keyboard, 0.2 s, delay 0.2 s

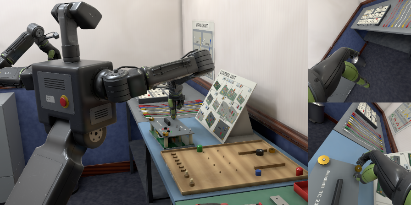R 72 498 1673, 1 100 -1, 4 1 100, 32, tips 16 23 125, 23 70 125, 7 71 125, -10 40 66, -21 39 59. L -535 258 1851, 0 100 -1, -31 -1 -95, 96, tips 15 12 123, 21 -106 124, 4 -106 125, -13 -107 122, -28 -104 102. Base. Camera 579, -1 25 97, 100 5 0

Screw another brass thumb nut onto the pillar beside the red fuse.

R> a1 r1 q13
